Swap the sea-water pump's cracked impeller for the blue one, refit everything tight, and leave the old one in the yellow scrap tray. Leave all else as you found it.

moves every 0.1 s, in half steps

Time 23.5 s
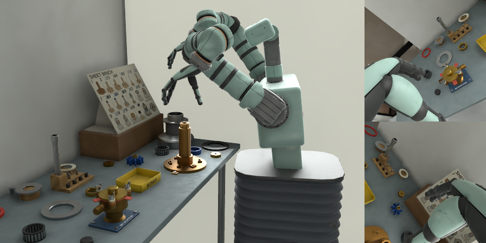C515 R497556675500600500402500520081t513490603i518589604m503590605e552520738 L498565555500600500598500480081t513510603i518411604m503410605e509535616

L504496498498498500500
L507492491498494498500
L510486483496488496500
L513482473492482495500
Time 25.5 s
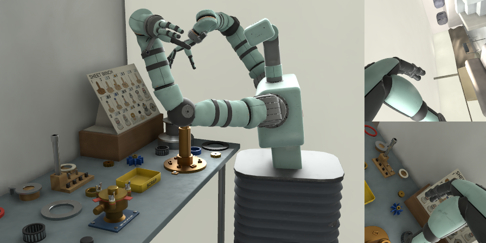C515 R497556675500600500402500520081t513490603i518589604m503590605e552520739 L498519541587531462520548585081t513510603i518411604m503410605e498576572

L536468650382410474500e543542414
R506496503 L542506711369402483500e555526411
L515580733360406488500e565516412
L480644689362424474500e579506409
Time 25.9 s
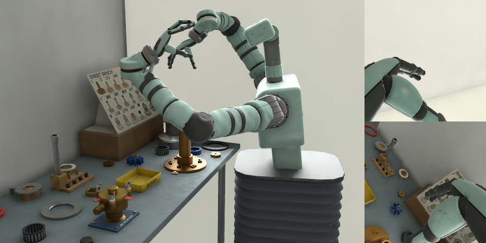C515 R497556675500600500402500520081t513490603i518589604m503590605e552520739 L503528586599504513495600507081t513510603i518411604m503410605e510583552

L450632582397446440500
L437564490454452417500e606476418
L441502470495442425500e586476444
L448476499505430450500e562492464
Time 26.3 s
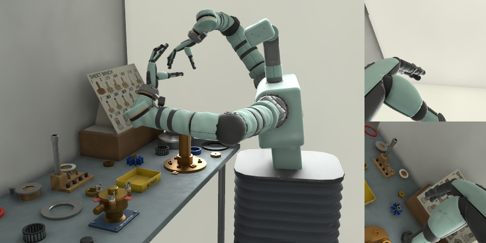C515 R497556674500600500402500520081t513490603i518589604m503590605e552520739 L489538588576461553552584487081t513510603i518411604m503410605e531579535

L451468523500428464500e545508476
L447470529493430465500e542508480
L443480525486436462500e542502482
L444492523480442460500e540490486
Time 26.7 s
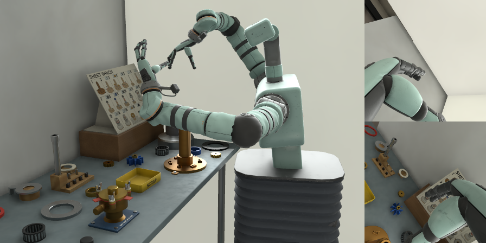C515 R497556675500600500402500520081t513490603i518589604m503590605e552520739 L474534594529453583573567513081t513510603i518411604m503410605e541580530

L447506525472448459500e533490489
L451520533462452462500e523490494
L451526533451456467500e517488496
L451534525444458472500e508488499
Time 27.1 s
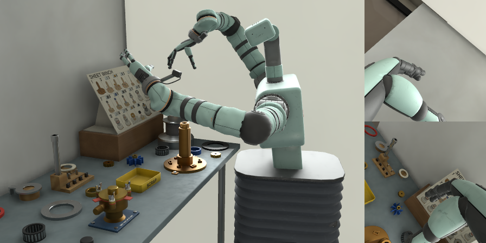C515 R497556675500600500402500520081t513490603i518589604m503590605e552520739 L460541601487479597583550522081t513510603i518411604m503410605e546577528

L457538512444460476500
L464544500444462476500
L475542491444464476500e502496500
L484542482446466477500e500500500
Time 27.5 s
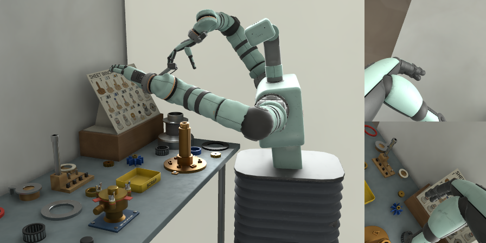C515 R497556675500600500402500520081t513490603i518589604m503590605e552520739 L452553600461524589586545526081t513510603i518411604m503410605e547574528

L491542473446470477500e502488502
L497540468448472477500e504484502
L504536464450474479500e502488502
L510532459452476479500e502488502
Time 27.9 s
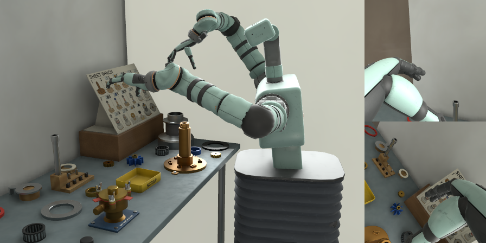C515 R497556675500600500402500520081t513490603i518589604m503590605e552520739 L450564591452560564587541527081t513510603i518411604m503410605e548573528

L514528457456478480500e502486502
L518522458458482482500e502488502
L522516458460484482500e502488502
L524512460464484482500
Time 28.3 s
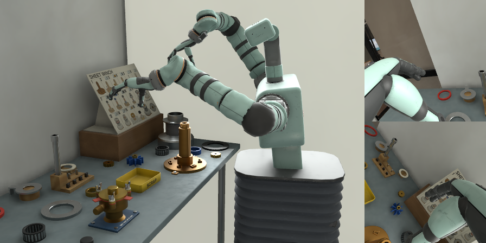C515 R497556675500600500402500520081t513490603i518589604m503590605e552520739 L454570580455582535589537527081t513510603i518411604m503410605e549572529

L524506462465486485500
L523504466469488487500
L521500470473490489500
L521498474477492490500
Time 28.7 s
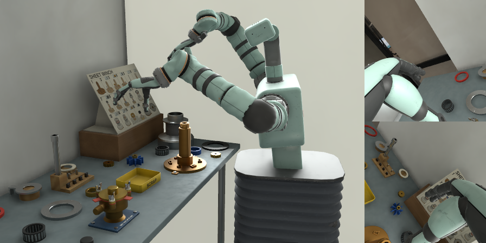C515 R497556675500600500402500520081t513490603i518589604m503590605e552520739 L458571572461591512590534527081t513510603i518411604m503410605e549570529

L518496478481492492500
L516496481485494492500
L511496487488496495500
L509496493492498497500
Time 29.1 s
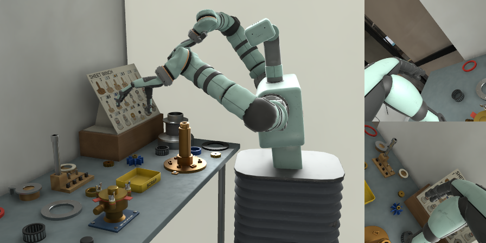C515 R497556675500600500402500520081t513490603i518589604m503590605e552520739 L461571567465594501590533527081t513510603i518411604m503410605e549569529

hold
L504496500498500500500
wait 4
L504496502
L506494505
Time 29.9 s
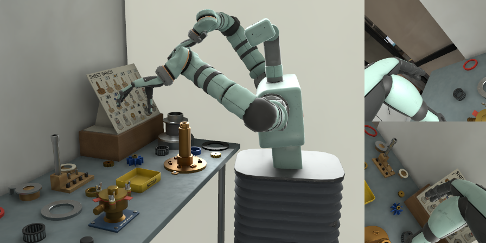C515 R497556675500600500402500520081t513490603i518589604m503590605e552520739 L461571567466594500591533527081t513510603i518411604m503410605e549569529

L508494505
L506494503
hold
hold
hold
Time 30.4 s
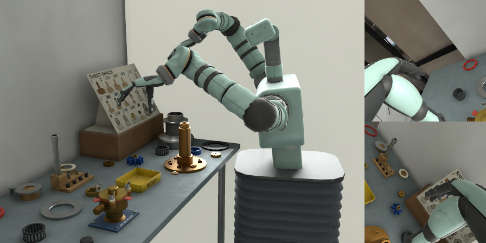C515 R497556675500600500402500520081t513490603i518589604m503590605e552520739 L462571567466594500591533527081t513510603i518411604m503410605e550569529

L500508496500496498500
L496536482500486496500e492522497
L491574469500476496500e487550493
L487608467501470494500e480568494
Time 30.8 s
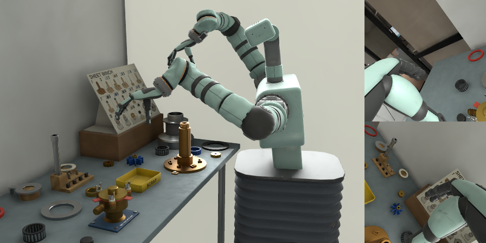C515 R497556675500600500402500520081t513490603i518589604m503590605e552520739 L460583562469595496587530538081t513510603i518411604m503410605e548574528

L488630479501468494500e474580497
L490634503498470498500e467588507
L491620529496478502500e460584516
L496594546497486506500e464574521
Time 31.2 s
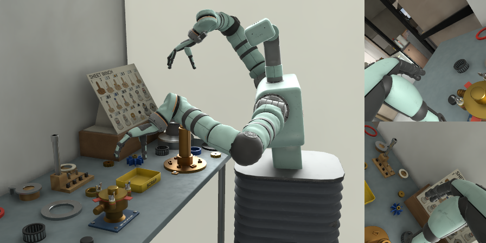C515 R497556675500600500402500520081t513490603i518589604m503590605e552520739 L457611564471595489578530554081t513510603i518411604m503410605e541592529

L500566546499492508500
L503534532
L505510515500500502500
hold
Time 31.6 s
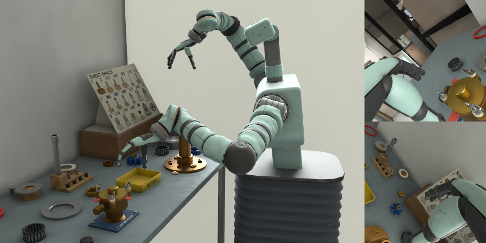C515 R497556675500600500402500520081t513490603i518589604m503590605e552520739 L457618569468594488576533556081t513510603i518411604m503410605e537600532

L502498500
hold
hold
Lt515493502i501494498m500497500
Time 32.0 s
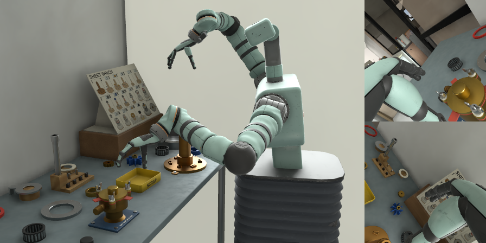C515 R497556675500600500402500520081t513490603i518589604m503590605e552520739 L457619569468594488576533556081t513510603i518411604m503410605e537600532

Lt540467497i502483491m500486497
Lt549442483i503476485m500473490
Lt531426466i504475480m500473488
Lt499433463m500477485
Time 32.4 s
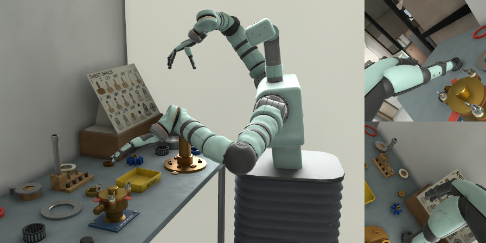C515 R497556675500600500402500520081t513490603i518589604m503590605e552520739 L457618569468594489576533556049t567445582i521386588m503382595e537600532

Lt484457475
Lt485481489i500497497
Lt493496499i497506506m500504504
Lt494509507i492532520m500537518
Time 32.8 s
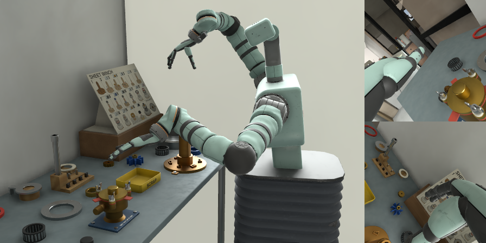C515 R497556675500600500402500520081t513490603i518589604m503590605e552520739 L457618569468594489576533556022t551417565i520386589m503377591e537600532

Lt490522510i493559522m500576504
Lt481533506i495561512m502579471
Lt473535496i500546501m502549461
Lt479526495i501523497
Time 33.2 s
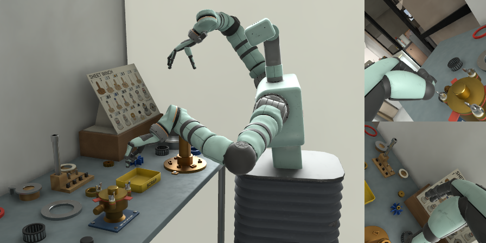C515 R497556675500600500402500520081t513490603i518589604m503590605e552520739 L457619569468594489576533556000t527451571i514453607m505462571e537600532

Lt487516495i501510498
Lt495506498m500501495
L500498498t499502498i500502499m500500495
L490510481t499501499i500502499
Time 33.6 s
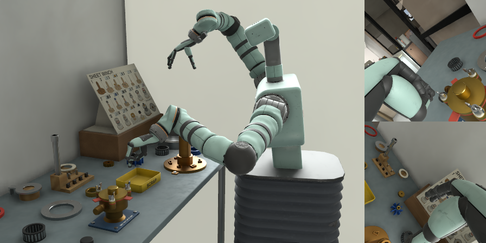C515 R497556675500600500402500520081t513490603i518589604m503590605e552520739 L456619568468594489576533556000t519462568i514459605m505463563e538600532

L478524462
L469534447t499501500i500499500
L465540442i500499501
L474546457
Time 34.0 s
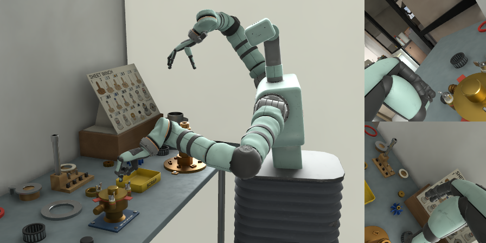C515 R497556675500600500402500520081t513490603i518589604m503590605e552520739 L449628557468594489576532556000t518463567i515461604m505463562e541603531

L486546475
L495536489
L502528500
L504518502
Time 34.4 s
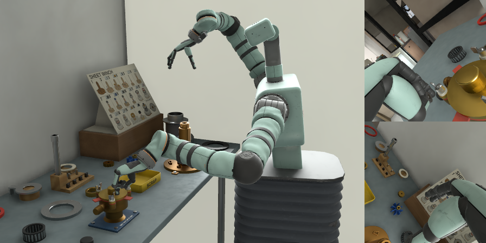C515 R497556675500600500402500520081t513490603i518589604m503590605e552520739 L447636555468594489576533556000t518463567i515460604m505463562e542607532

L502510502
L497504510
L494498518
L492496517
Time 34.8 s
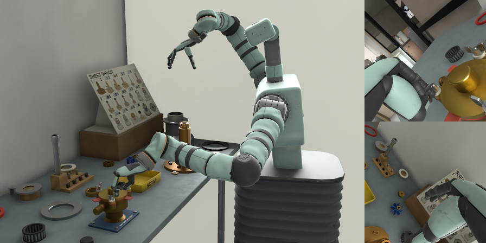C515 R497556675500600500402500520081t513490603i518589604m503590605e552520739 L446638557468594488576533556000t518463567i515460604m505463562e541610533

L488494515
L487496509
L485496509
L487496505
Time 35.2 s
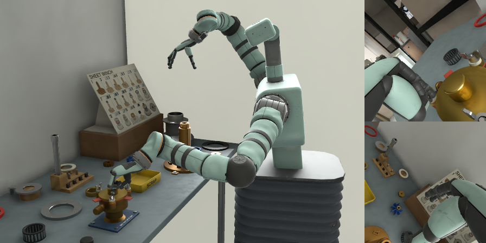C515 R497556675500600500402500520081t513490603i518589604m503590605e552520739 L443638558468594488576533556000t518463567i515462604m505463562e538611535

L492494501
L506494503i499498501
L518494504e509490491
L518496504
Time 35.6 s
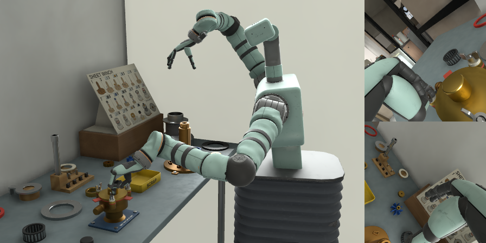C515 R497556675500600500402500520081t513490603i518589604m503590605e552520739 L444637559468594488576533556000t518463567i514460605m505463562e538610535

hold
hold
hold
hold
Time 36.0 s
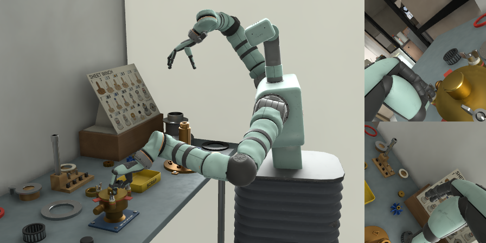C515 R497556675500600500402500520081t513490603i518589604m503590605e552520739 L445637559468594489576533556000t518463567i514460605m505463562e538610534

hold
L492494501
L482494500
L477496492
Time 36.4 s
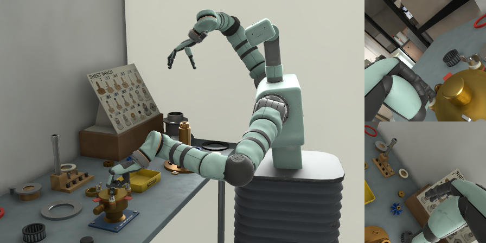C515 R497556675500600500402500520081t513490603i518589604m503590605e552520739 L442637559468594489576533556000t518463567i515462604m505463562e537611535

L476496480
L491496465
L510496457
L535496471i499495502
